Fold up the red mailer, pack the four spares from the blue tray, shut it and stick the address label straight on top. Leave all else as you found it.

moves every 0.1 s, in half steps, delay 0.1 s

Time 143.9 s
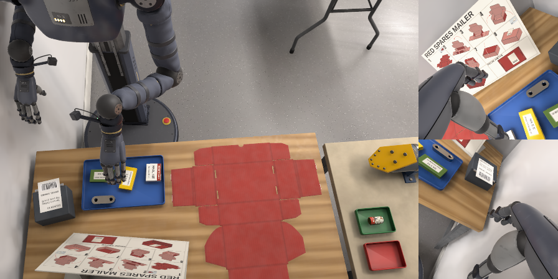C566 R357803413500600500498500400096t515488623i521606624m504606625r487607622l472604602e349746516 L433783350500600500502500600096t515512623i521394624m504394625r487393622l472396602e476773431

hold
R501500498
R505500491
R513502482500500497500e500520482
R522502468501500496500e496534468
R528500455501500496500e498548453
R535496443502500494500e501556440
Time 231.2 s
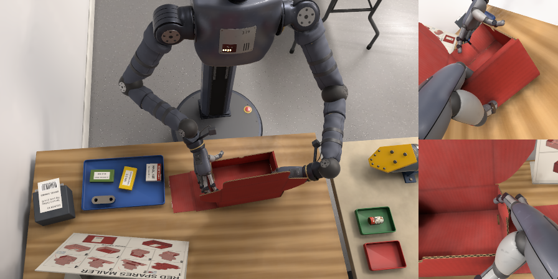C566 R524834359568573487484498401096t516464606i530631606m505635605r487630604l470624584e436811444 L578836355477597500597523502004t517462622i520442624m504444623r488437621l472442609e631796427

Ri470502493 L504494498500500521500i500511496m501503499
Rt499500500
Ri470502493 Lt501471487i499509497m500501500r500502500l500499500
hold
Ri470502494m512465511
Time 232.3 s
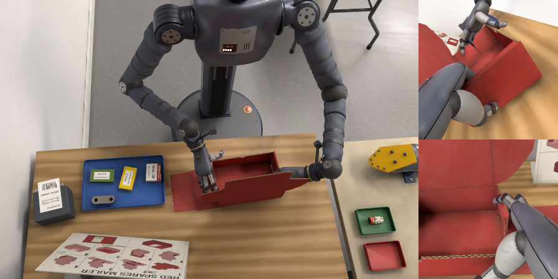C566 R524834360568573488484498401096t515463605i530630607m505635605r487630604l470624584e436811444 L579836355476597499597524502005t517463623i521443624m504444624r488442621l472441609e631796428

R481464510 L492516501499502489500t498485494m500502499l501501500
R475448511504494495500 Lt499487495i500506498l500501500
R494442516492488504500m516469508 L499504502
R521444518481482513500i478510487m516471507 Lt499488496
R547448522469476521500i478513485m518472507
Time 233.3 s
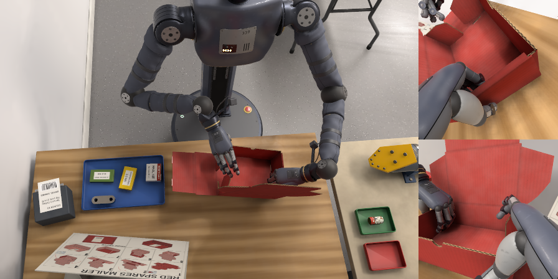C566 R538810369546585475518463409096t514463605i512639598m507605616r485631604l470624584e439809431 L578839355482598499598518501005t515462623i521441625m504442624r488442621l472444609e631796427

R545472518476480519500i504490510m500521495 Lt500489497i500508498m500506498
R515490507492492506500i506489511m496523494 Lt500491497i500510497m501507497l501502499
Ri504490510m496518494
Ri504495504m497511495
Ri503497503m498509496 L500500500
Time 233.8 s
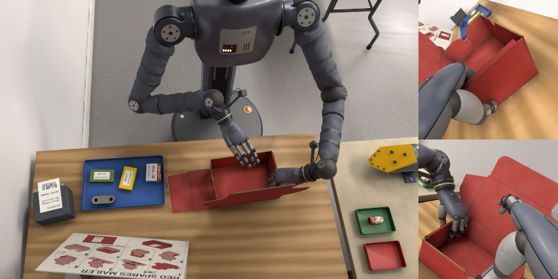C566 R546806372540586468534454418096t515464606i519632604m505623612r487631604l470624584e447810424 L578839355483598499598517501004t516461623i522440625m504442625r488442621l473444609e630796427

R502500501500500500500 Lt500489496l499500500
hold
R500500500i499500500 L499498504
L498496506
hold
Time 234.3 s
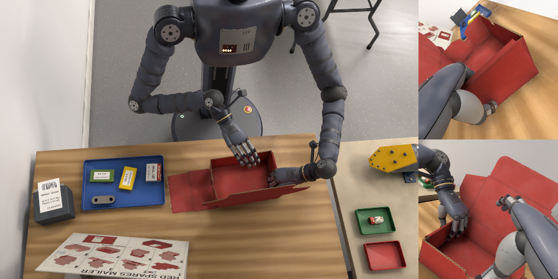C566 R546806372540586468534454418096t515464606i521630607m504630609r487631604l470624584e447810424 L578839355483598499598517501004t516461623i522440625m505443625r488442621l472444609e631797427

hold
hold
Rt509505505i501501500
Rt539529511i502505497m500503501r500501500
Rt563562503i504509494m500514498r499506498l498500500 Lm500507496l501501500
Rt559593482i505511492m501519496r497508497l494499501
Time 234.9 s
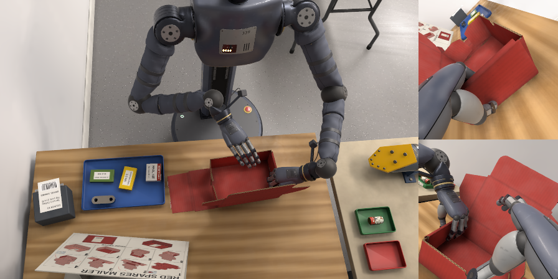C566 R546806372540586468534454418096t537477615i522633605m504633609r487632604l470624584e446810424 L578839355483598499598517501004t516461623i522440625m505443625r488442621l472444609e631797428

Rt522604462i504507495m501516495r496511494l492499500
Rt485584462i502504497l492500499
Rt478546477i501502498l495500499
Rt485516494i498495505m500497503l498500499
Rt491495507i492471523m499471518r500486512l499501498
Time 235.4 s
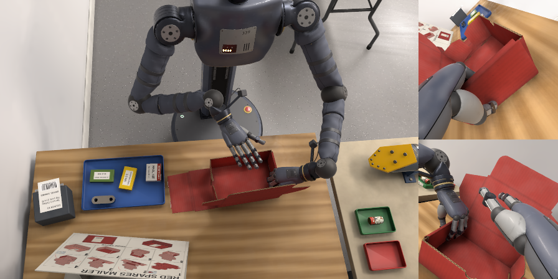C566 R546806372540586468534454418035t567598575i527643598m505652604r483644598l461621588e446810424 L578839355483598499598517501004t516461623i522441625m504443624r488442621l473445609e631797428

Rt486479514i490439530m499419514r502440522l502474515
Rt475465512i494417521m501402481r506404495l511434508
Rt465456499i498433507m503424453r507413462l516421478
Rt470464493r506453451l513444459 Lt501489496
Rl507481463
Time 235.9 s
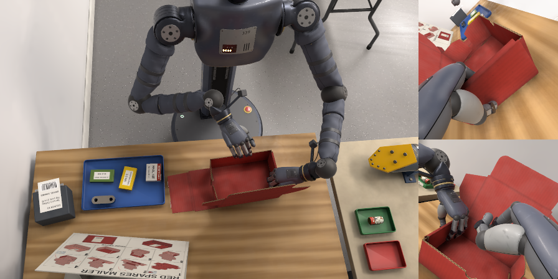C566 R546806372540586468534454418000t535560587i517556627m506546586r490543588l472545587e446810424 L578839355483598499598517501004t516461623i522441625m504443624r488442621l473445609e631797428

Rt493491496i500498500m500499494l503499484
R502500501t497498498i500498500r500500494l501501494
R533508499501496508500t498499499i500497499r500501495
R575520498504492520500t498499499i500497499e581504451
R602526497505490528500
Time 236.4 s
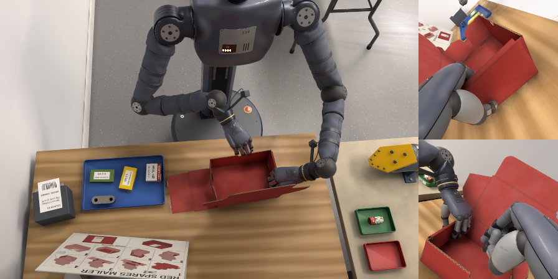C566 R551807372536588469538456419000t521545581i517549625m506543575r490540566l478539560e449811423 L578838356483599499599517501004t516461623i522441625m504443624r488442621l473445609e631797428

R608528497507488529500
R588532499505490522500
R560536501503492515500
R530540502501496508500
R508540499
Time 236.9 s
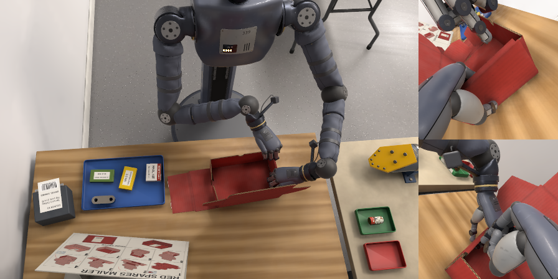C566 R573817372519595475553469421000t521544580i517548625m506543575r490540566l478539560e475810412 L578839355483598499598517501004t516461623i522441625m504443624r488442621l473445609e631797428

R498536499500500500500e486504507 L500500500
R494530500 Lt501490497i499509497m500508496
R493532499
R492544501
R491554498
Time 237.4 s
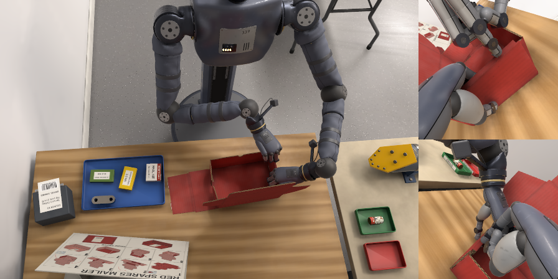C566 R573821372521594474553467422000t521544580i517549625m506543575r490540566l478539560e474811414 L578839356483599499599517501005t516462624i521441625m504444624r488442621l473445609e631796428

R490564497
R491566495i500498499 Lt502487496i499507498
R491566495
hold
Ri500498500
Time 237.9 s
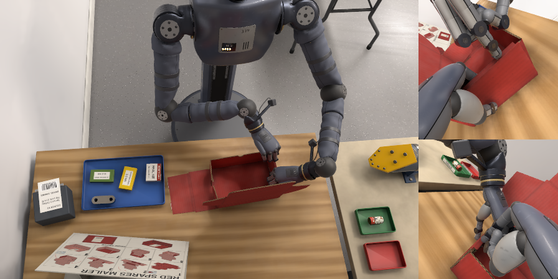C566 R572822372523593471552463423000t521544580i517550625m506543575r490540566l478539560e473811415 L578838356483599499599517501005t515463624i520442625m504444624r488442621l473445609e631796427

Ri501495499
hold
Lt504487495
R494566492i501494498
R494568492
R494570492i501494498
Ri501494498
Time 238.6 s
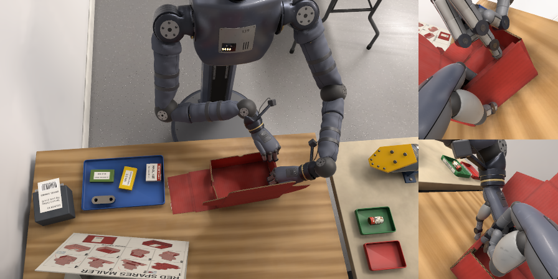C566 R573822372523593471552463423000t521544580i517549625m506543575r490540566l478539560e472812415 L578838356483599499599517501005t515463624i520442625m504444624r488442621l473445609e631797427

Ri501494498
Ri501495498
hold
Ri501496499
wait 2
R494542498
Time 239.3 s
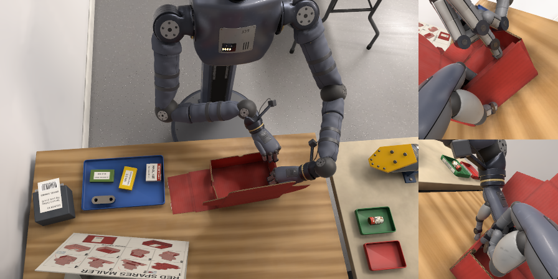C566 R573822372523593471552463423000t521544580i517548624m506543575r490540566l478539560e473812415 L578838356483599499599517501005t515463624i520442625m504444624r488442621l473445609e631797427

R498516496 L504500495
R502490494 L514500499
R498466499i501494498e512486479 L526500501
R483450499502500501500i500497499 L530498505i500509497m501508496
R461454496503498503500i499501500 L526500506
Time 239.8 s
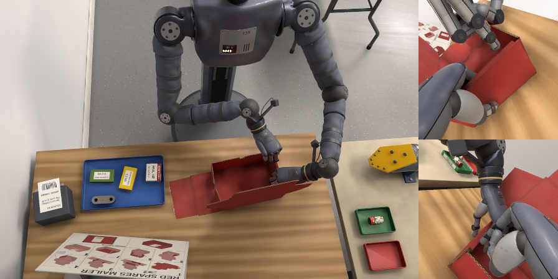C566 R572819371519595475553469421000t521544580i518545624m506543575r490540566l478539560e475810412 L581839356483598499598517501004t516462623i520441626m504444624r488442621l473445609e632796428

R430468490506496502500i499502501 L527500505
R405482488507494504500 L526500504
R395486487506494505500e400476497 L514500502
R403486488505494504500i500502501e403470499
R440492494
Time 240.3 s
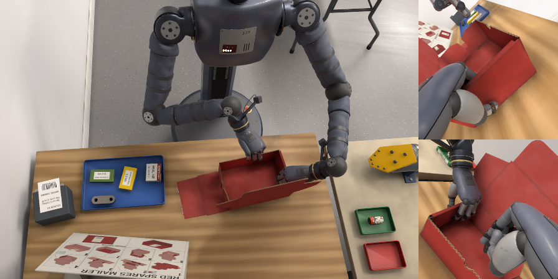C566 R553810369517597480557474422000t521544580i517547624m506543575r490540566l478539560e458805409 L587838357483598499598517501004t517462624i521441626m505445624r488442621l473445609e635795430

R480498499
R500502500502500501500 L502502501
hold
hold
R500500500
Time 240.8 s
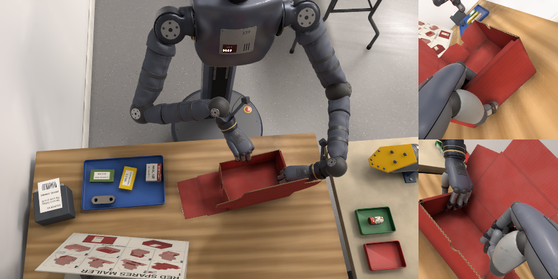C566 R545809368516597482558476422000t521544580i518547624m506543575r490540566l478539560e451803410 L587839357483598500598517501004t517462624i521441626m505445624r488442621l473445609e635795430

R500500500
R499500502
R497498503
hold
R499500502
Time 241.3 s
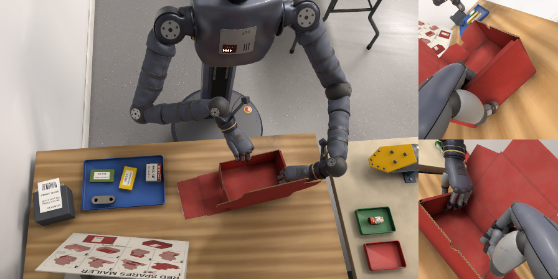C566 R545809368516597482558476422000t521544580i518547624m506543575r490540566l478539560e451803410 L587839357483598499598517501004t517462624i521441626m505445623r488442621l473445609e635795430

hold
Lt501487496
R490500497502498501500 Lt500491497i500506498m500505498
R452500485503492503500 L500498500t500497499i500502499m500501499
R414500474505484504500 Lt500501500i500499500m500499500r500499500l500499500
R398502469506480505500 Lt500502500i500498500m500498500r500497500l500497500
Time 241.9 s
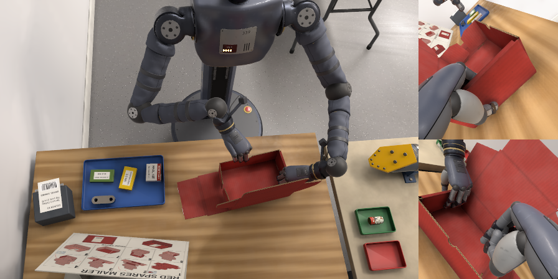C566 R540809367515597483560477424000t521544580i518547624m506543575r490540566l478539560e446801410 L587838357483598499598517501005t517463624i521441626m504444624r488442621l473445609e635795430

R397500467506480505500 L497496500t500503500i500497500m500497500r500496500l500496500
R399500467505480507500 L500496500t500504500i500495500m500495500r500495500l500494500
R399500467505480507500 L503490500t499509500i500493500m500491501r500493501l500492500
R399498467506482505500 L502460501l500492500
R408498472505484504500 L500430500m500494501l500492500
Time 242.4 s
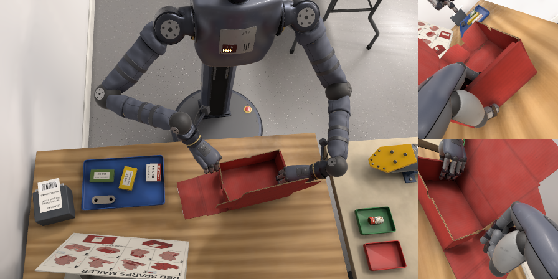C566 R512809359512599491575485436000t521544580i518547624m506543575r490540566l478539560e420783416 L587837357483598499598517501017t516468624i521435626m504438624r488436621l473439609e635795430

R445498485503490503500 L499422502500498500500r500498500l500494500
L496426502500494500500
L493442502503488500500
L487460502503480500500
R500502500 L479474500501472498500e515498516
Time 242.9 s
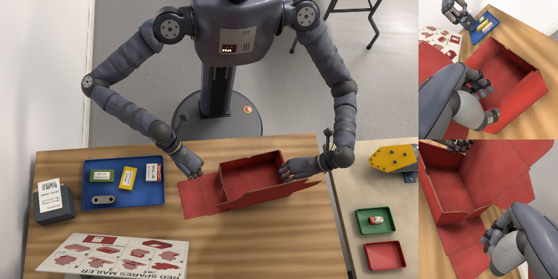C566 R500809355511599494580488441000t521544580i518547624m506543575r490540566l478539560e413776419 L586819357483599499598517506027t516474624i521432626m504432625r488432622l473430609e639791429

L475482502500466497500
L475488505500464497500
L473488504500466500500
L475486502500466500500
L475488502501464498500
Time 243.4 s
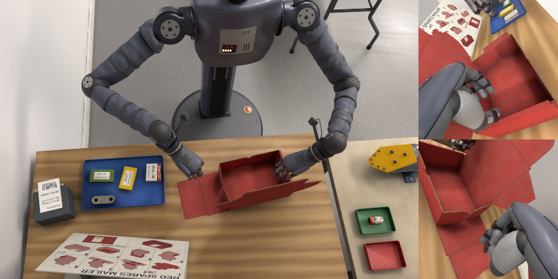C566 R500809355511599494580488441000t521544580i518547624m506543575r490540566l478539560e413776419 L580813358486599495592515535027t516474624i521432626m504432625r488432622l473430609e642792434

L473488504501464498500
L475488505501468498500
L486492501500482500500
L497496500
hold
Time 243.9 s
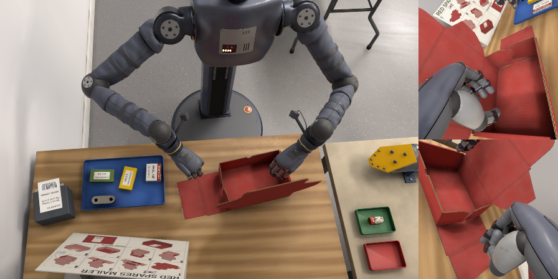C566 R500809355511599494580488441000t521544580i518547624m506543575r490540566l478539560e413776419 L574810358489599491579514560027t516474624i521432626m504432625r488432622l473430609e641793436

hold
Li500499500
Lt517497501i500490501m499493502r500498500
Lt540474492i502461496m499472505r499484503l498494500
Lt550454476i504440484m499439495r497462500l495484499
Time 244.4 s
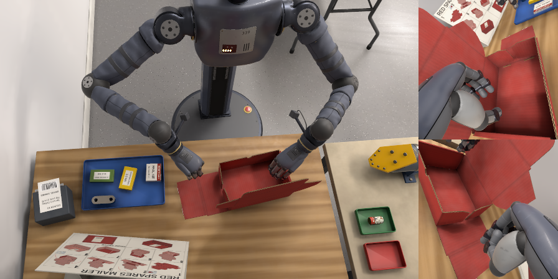C566 R500809355511599494580488441000t521544580i518547624m506543575r490540566l478539560e413776419 L574810358489599491579514560031t524474625i521426626m504429626r488431622l473430609e642793436

L500500500t535440460i505439472m500429480r496437484l490465490
Lt505443456i503465479m501445474r496442475l490459482
Lt488461469i502485487m501472480l493468481
Lt493483485i500497498m501491492l497484488
Lt494498500i496511510m500508506r500499499
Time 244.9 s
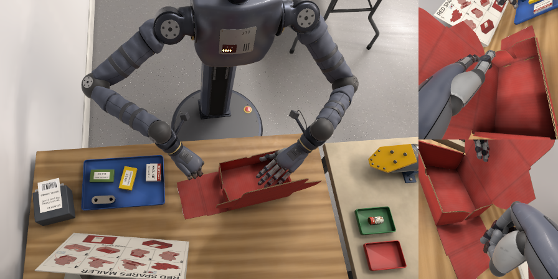C566 R500809355511599494580488441000t521544580i518547624m506543575r490540566l478539560e413776419 L574810358489599491579514560029t561400576i526361602m504350605r483359601l461384592e642793436

Lt496515510i491542525m499547522r501524516l501509507
Lt487529514i491572525m500592504r504576514l506543515
Lt476542508i495574513m502594466r507597478l514574494
Lt469543496i499554500m503560453r506574450l514567467
Lt475532493i501526496r504530452l517536459
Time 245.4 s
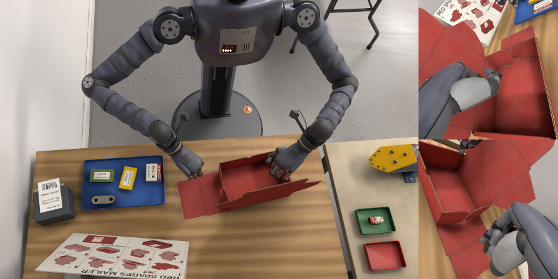C566 R500809355511599494580488441000t521544580i518547624m506543575r490540566l478539560e413776419 L574810358489599491579514560000t542430588i516435628m505449599r488447602l462445598e642793436

Lt487517495i500508498m501503489l508506473
Lt494504497i501505499m500501494
Lt497502498i500502500r500500498l501500495
Rt500500510i498511503 Lt498502499i500502499l500500498
Rt498491530i497530505
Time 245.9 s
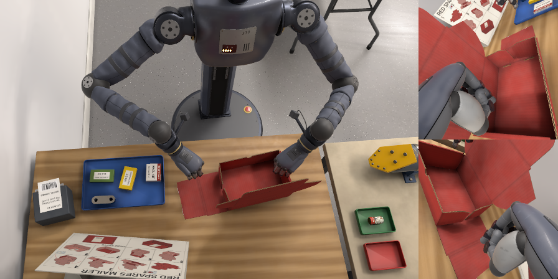C566 R500809355511599494580488441000t521544580i518548624m506543575r490540566l478539560e413776419 L574810358489599491579514560000t522455581i517452625m506457575r490460566l478461561e642793436

Rt496466542i498544502
Rt495449533i499542498l501500500 Li500502500
Rt496455516i500533495
Rt498472501i500521495
Rt499488498 Li500499500
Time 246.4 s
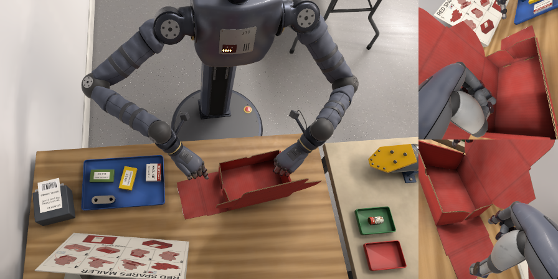C566 R500809355511599494580488441060t515495625i515598626m506543575r490540566l478539560e413776419 L574810358489599491579514560000t521456581i517453624m506457575r490460566l478461560e642793436

hold
hold
Li500501500
Ri500499500 Li500502500
R495510488500494500500t501509502i500491501 L487504494499490502500
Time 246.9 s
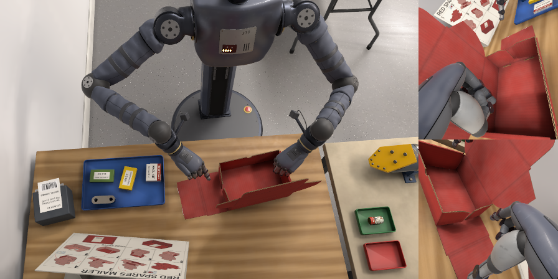C566 R500809355511599494580488441070t515488623i515603625m506543575r490540566l478539560e413776419 L574810358489599491579514560000t521456581i517452624m506457575r490460566l478461560e642793436

R486528467502488501500t501511501i500488500 L466510484497476503500i500499500
R479538453503486503500t500513501 L454514480496470505500
R479540451502484504500t500510497i500497498 L453518478493470505500i500498501
R481540452500484503500t500510492i500494489 L465534483493474505500
R482540453500484503500t500512484i500489482 L478556489495484503500
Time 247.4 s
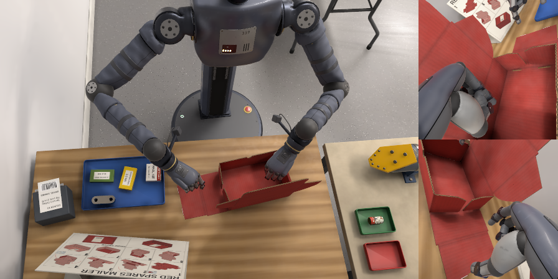C566 R495817345509600497587490451048t515504623i515590625m506543575r490540566l478539560e416778416 L564814353488598485563519575000t521456581i518454624m506457575r490460566l478461560e635799435

R482540459500486503500t501511486i501490485 L488578495499492502500
R484538463500488503500t499504498i500498499m500500499l501500499 L496592499
R486538470500490503500t500502496i500499498m500500499l501500500 L500588500
R491536479500494503500t499501497i500499497m500501500 L502574501
R495534488m500500501 L502556501
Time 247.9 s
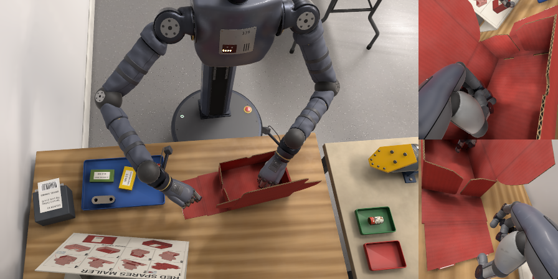C566 R491828335507600499592493461031t516515611i515578611m506543574r490540566l479539560e424782410 L562835352487598484559521578000t521456581i518453624m506457575r490460566l478461560e629806441

R497534495500498500500t500501498 L499542502
R498534499 L499534502
R500534500 L502534501
R500536500 L502540504
R501536496 Li499497501
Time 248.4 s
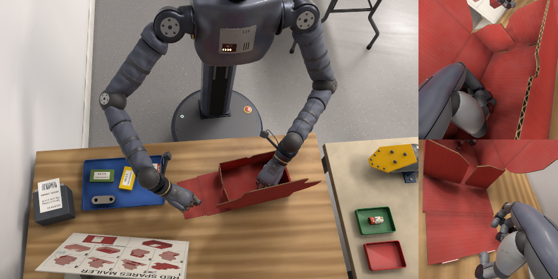C566 R490837334507600499592493463029t516517607i516578608m506544575r490540566l479539560e427786410 L562842352486597481558524578000t521456581i518455623m506457575r490460566l478461560e628808444

R502528494
R501514496
hold
hold
Li499495502
hold
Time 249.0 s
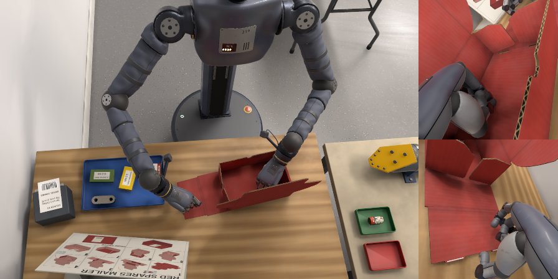C566 R491841334507600499592493463029t516517607i516578608m506544575r490540566l479539560e428788410 L562842351486597481558524578000t521456581i518456623m506457575r490460566l478461560e628808444

R500504494 Li499494502
R501504493 Li498492502
R502504491
Li498493502
Li498492503
hold
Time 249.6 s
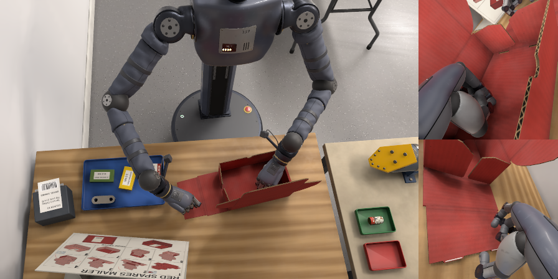C566 R491842334507600499592493462029t516517607i516578608m506544575r490540566l479539560e429788410 L562842351486597481558524578000t521456581i518455623m506457575r490460566l478461560e628808444

hold
R500510494 Li498493502
R498520493 Li498491503
R497524495
R500522494 Li498492503
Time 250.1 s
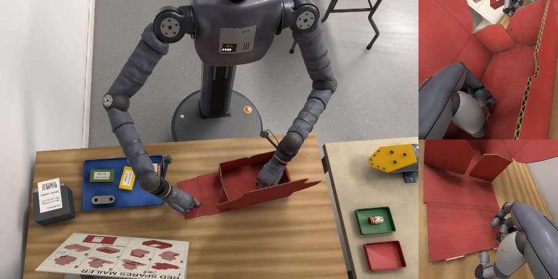C566 R490844333507600499592493463029t516517607i516578608m506544575r490540566l479539560e429788410 L562842352486597481558524578000t521456581i518455623m506457575r490460566l478461560e628808444

R505516494
R513508498 Li498491503
R517506499 Li498488503
R518504500t501499500
R517502499 Li498489503
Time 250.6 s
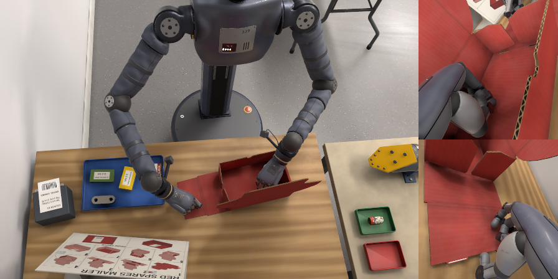C566 R492846334507600499592493462030t514515607i516578608m506544575r490540566l479539560e430789410 L562842352486597481558524578000t521456581i518454623m506457575r490460566l478461560e628808444

R514500499t503501499 Li498488504
R511494499t504502499
R511486499t505503498
R514478499t505504498 Li498489503
R517472499t506504498e491486495
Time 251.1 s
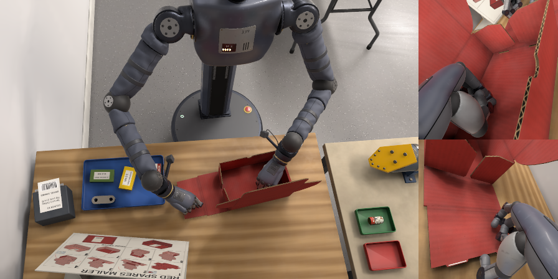C566 R492843334507600499593493463032t513514608i516578608m506544575r490540566l479539560e430789409 L562842352486597481558524578000t521456581i518455623m506457575r490460566l478461560e628808444

R521468500t506504498
R523468501t506504498 Li498488504
R527470502
R524478502t505504498 Li498491503
R495502493t505503498 Li498493502
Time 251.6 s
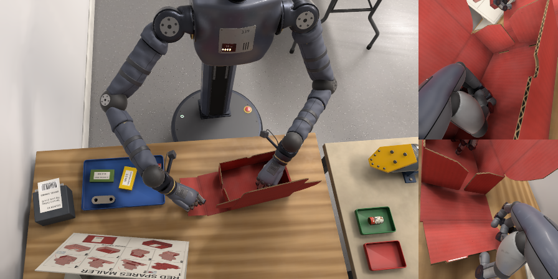C566 R495834334507600499593493463029t515516607i516578608m506544575r490540566l479539560e428785408 L562842352486597481558524578000t521456581i518455624m506457575r490460566l478461560e628808444

R462526486
R462540486 Li498492503
R484546491t498498501 Li498493502
R500550497t496497501
R504546495t496497501 Li499496501
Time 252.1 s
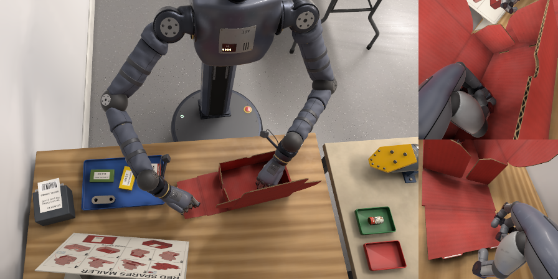C566 R490841333508600499592493463027t519519606i516578608m506544575r490540566l479539560e428787409 L562842352486597481558524578000t521456581i518454623m506457575r490460566l478461560e628808444

R510530498 L503540503i499495502
R523514501 Li499497502
R520504501
R511504499 Li499497501
L503540505i499497501
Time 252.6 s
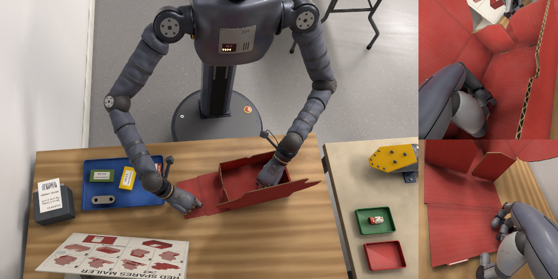C566 R492846334507600499592493462030t514516607i516577607m506544575r490540566l479539560e430789410 L562842351486597481558524578000t521456581i518457623m506457575r490460566l478461560e628808443

Rt503501500 Li499496501
Li499497501
Li499498501
Rt504501499
R507504498
R507500498
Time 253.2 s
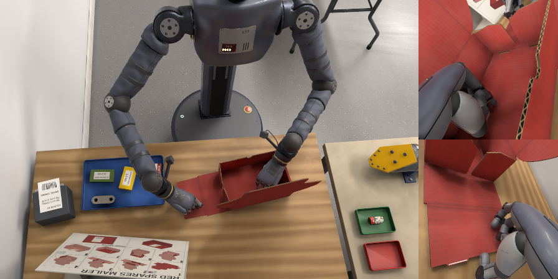C566 R492846334507600499592493463030t515515607i516577607m506544575r490540566l479539560e430789409 L562842351486597481558524578000t521456581i518457623m506457575r490460566l478461560e628808443

R507494498t504502499 Li499496501
R508484499 Li499495501
R510476501
R513472500 Li499497501
R517464501 Li499496502
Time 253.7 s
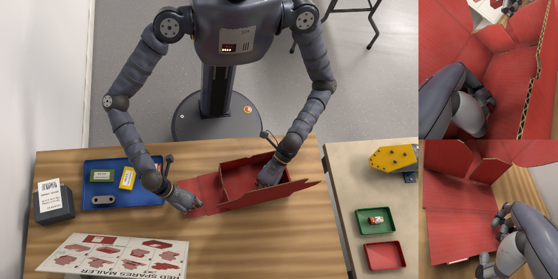C566 R492841334507600499593493463029t515516607i516577607m506544575r490540566l479539560e429788409 L562842351486597481558524578000t521456581i518456622m506457575r490460566l478461560e628808443

R523456501 Li499498501
R527450502
R531450503t503500500 Li500499501
R535450506e498480487
R542448507
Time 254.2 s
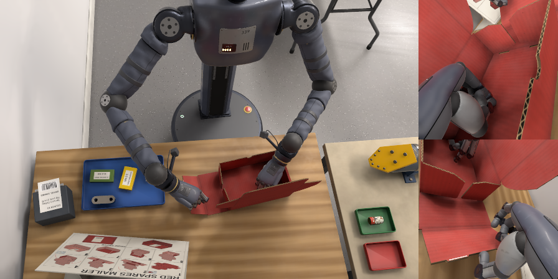C566 R498828335507600499593493463029t517517607i516577607m506544575r490540566l479539560e428785407 L562842351486597481558524578000t521456581i518457623m506457575r490460566l478461560e628808443

R548450509 Li500501500
R555452510
R562456511t501500500 Li500498500
R566464512 Li500499500
R569470511 Li499496501
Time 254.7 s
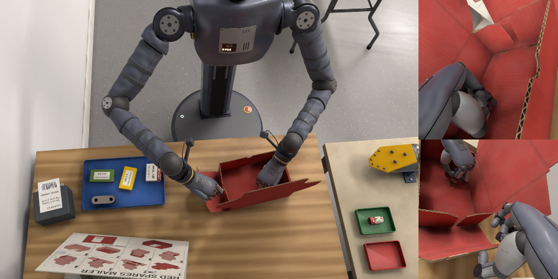C566 R512815339507600499593493463029t518516607i516577607m506544575r490540566l479539560e431781402 L562842351486597481558524578000t521457581i518457623m506457575r490460566l478461560e628808444

R572476511t500500499 Li499494501
R572488511t499500500 Li499494502
R572500511 Li499493502
R569508511
R560510509t499500500 Li498493502
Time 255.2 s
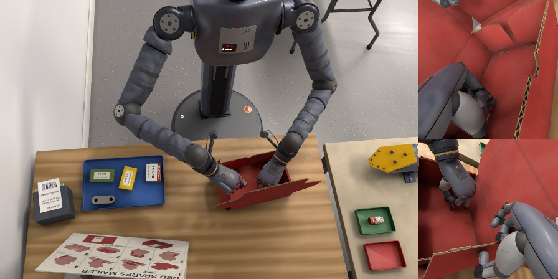C566 R531810343507600499592493463029t517516607i516577607m506544575r490540566l479539560e441782396 L562842351486597481558524578000t521457581i518456623m506457575r490460566l478461560e628808444

R504500495m500500499 Li498492502
R440488481 Li498492502
R407486473498498496500 Li498491502
R404490474498494490500
R410498479499486483500t500499500 Li498490503
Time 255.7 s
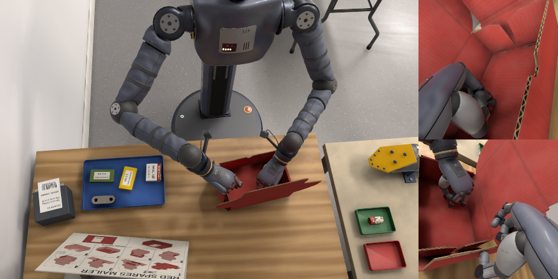C566 R522808341509600498593491464029t516516607i516578607m506544574r490540566l479539560e438782397 L562842352486597481558524578000t521457581i518456623m506457575r490460566l478461560e628808444

R415504480497480476500
R416508481496480473500 Li498490503
R416510481496480473500 Li498490503
R416510481495478472500 Li498489503
R416510481495478472500 Li498492503
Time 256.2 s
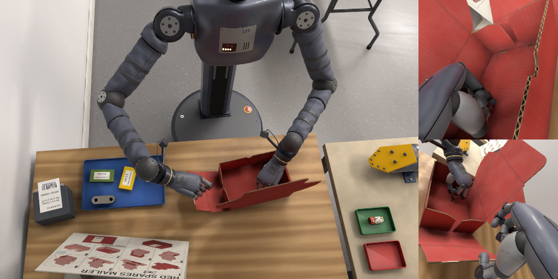C566 R500808338532595498593468481030t516516607i516578607m506544574r490540566l479539560e426782408 L562842352486597481558524578000t521457581i518455623m506457575r490460566l478461560e628808444

R418512483495478472500 Li498491503
R423512482495478475500
R452508485497486485500 Li498490503
R484504491500494494500 Li498489503
Li497488504
